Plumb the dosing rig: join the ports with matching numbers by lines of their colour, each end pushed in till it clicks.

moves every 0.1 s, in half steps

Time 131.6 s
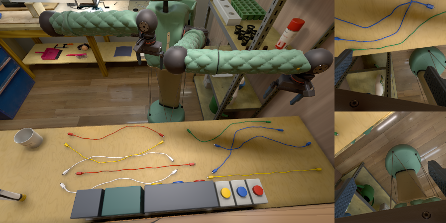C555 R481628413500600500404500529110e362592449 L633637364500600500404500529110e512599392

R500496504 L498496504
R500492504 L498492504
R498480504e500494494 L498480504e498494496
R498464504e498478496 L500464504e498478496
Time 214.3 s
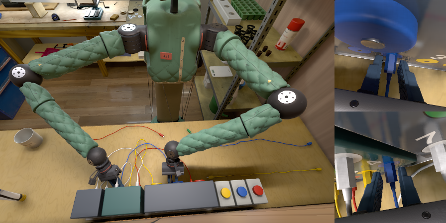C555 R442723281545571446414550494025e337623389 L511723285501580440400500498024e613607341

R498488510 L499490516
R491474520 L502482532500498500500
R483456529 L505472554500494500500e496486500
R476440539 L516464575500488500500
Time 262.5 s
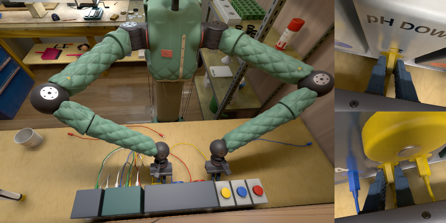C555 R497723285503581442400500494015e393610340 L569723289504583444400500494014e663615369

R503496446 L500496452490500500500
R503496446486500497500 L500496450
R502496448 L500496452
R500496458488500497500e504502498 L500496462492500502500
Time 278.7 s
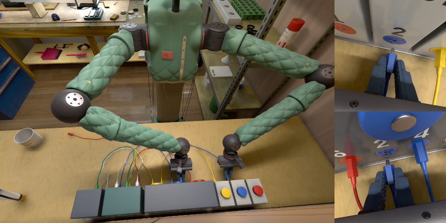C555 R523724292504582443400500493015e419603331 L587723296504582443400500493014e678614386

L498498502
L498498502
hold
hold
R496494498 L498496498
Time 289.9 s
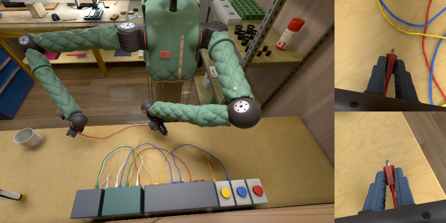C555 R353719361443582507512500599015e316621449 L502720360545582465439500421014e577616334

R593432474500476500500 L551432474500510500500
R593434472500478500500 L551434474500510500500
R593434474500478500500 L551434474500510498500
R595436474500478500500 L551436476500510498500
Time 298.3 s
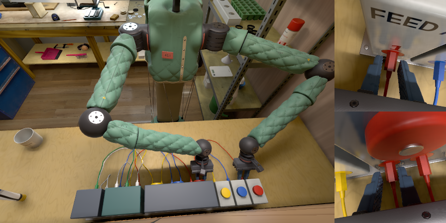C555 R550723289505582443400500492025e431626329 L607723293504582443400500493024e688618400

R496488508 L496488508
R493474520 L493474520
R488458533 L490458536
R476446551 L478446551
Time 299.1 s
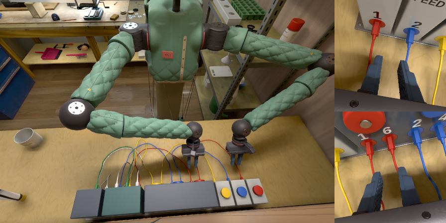C555 R536708307505582442400500492025e417616331 L595708311504582443400500494024e691613405

R415468566 L425470569
R419470568 L427470569500500500500
R425470565 L433470567
R437474555 L445474557
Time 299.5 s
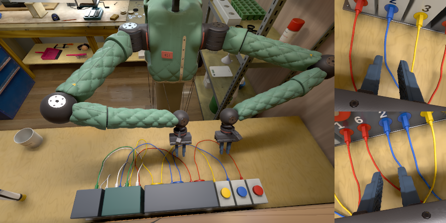C555 R522703319505582443400501492025e402612336 L582703323504582443400500493024e689613401

R448478546 L454478546498500500500
R460484534500502500500 L464484532e481496471
R473490521 L477490521
R485494511 L487492511
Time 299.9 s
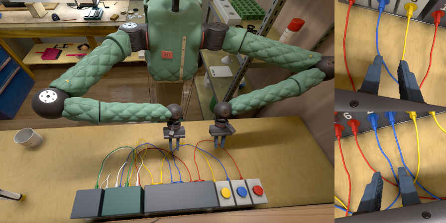C555 R513700326505582442400501493025e394611339 L575700330504582442400500493024e686613397

L494496508
hold
hold
hold
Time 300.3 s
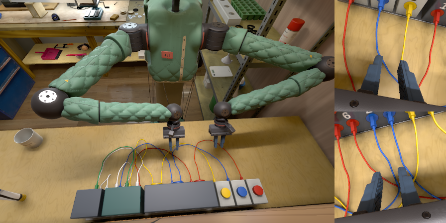C555 R513699326504582443400500493025e394611340 L575700330504582442400500493024e686613397

hold
R496498502
R496498500
R496498500
hold
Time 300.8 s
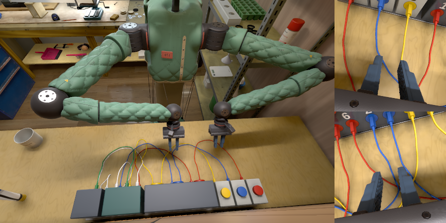C555 R512699326504582443400500493025e393611340 L575700330504582442400500493024e686613397

hold
hold
hold
hold
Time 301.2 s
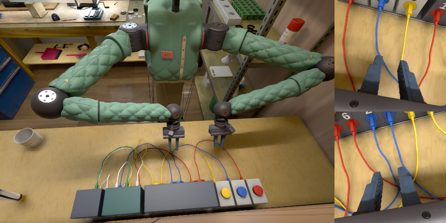C555 R512699326504582443400500493025e393611340 L575700330504582442400500493024e686613397

hold
hold
hold
hold
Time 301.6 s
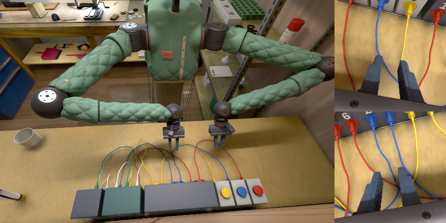C555 R512699326504582443400500493025e393611340 L575700330504582442400500493024e686613397

done
